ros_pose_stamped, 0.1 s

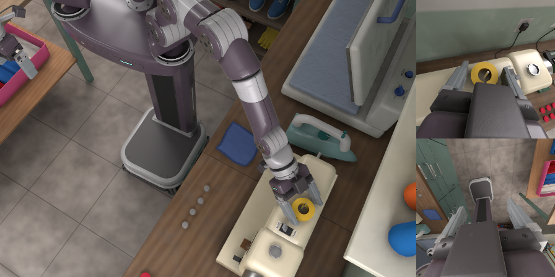R 354 -128 1297, 0 0 -100, 0 -100 0, 94. L 330 738 1180, 34 69 -64, 90 -44 0, 76. Camera 647 612 2099, -38 -19 -91, -46 89 0
right_pose: {position: {x: 0.3541, y: -0.1278, z: 1.2973}, orientation: {x: 1.000, y: 0.000, z: 0.000, w: 0.000}}
right_gripper: {position: 0.0940}
left_pose: {position: {x: 0.3299, y: 0.7378, z: 1.1803}, orientation: {x: -0.767, y: -0.480, z: -0.362, w: 0.225}}
left_gripper: {position: 0.0757}

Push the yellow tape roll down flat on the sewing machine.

right_pose: {position: {x: 0.3542, y: -0.1280, z: 1.2973}, orientation: {x: 1.000, y: 0.000, z: -0.001, w: 0.000}}
left_pose: {position: {x: 0.3245, y: 0.7263, z: 1.1970}, orientation: {x: -0.767, y: -0.481, z: -0.361, w: 0.225}}
left_gripper: {position: 0.0787}
